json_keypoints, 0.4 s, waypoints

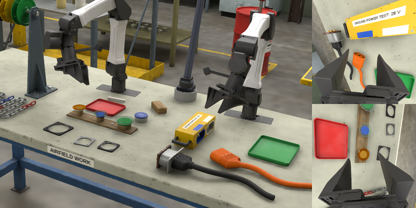R 350 -315 138, 36 40 -84, 88 15 45, 75. L 358 218 138, 40 -21 -89, -76 46 -45, 75. Camera 2059 619 876, -86 -32 -39, -37 93 6
{"right": {"points": [307.0, -362.6, 239.2, 308.2, -322.1, 116.7, 392.1, -307.9, 159.1]}, "left": {"points": [310.0, 243.1, 244.6, 321.8, 239.8, 116.2, 394.4, 196.0, 159.1]}}

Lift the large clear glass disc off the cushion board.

{"right": {"points": [306.7, -356.1, 247.3, 319.4, -325.9, 122.4, 380.9, -277.7, 176.5]}, "left": {"points": [312.8, 200.1, 242.4, 343.5, 203.9, 117.1, 386.2, 131.5, 161.4]}}
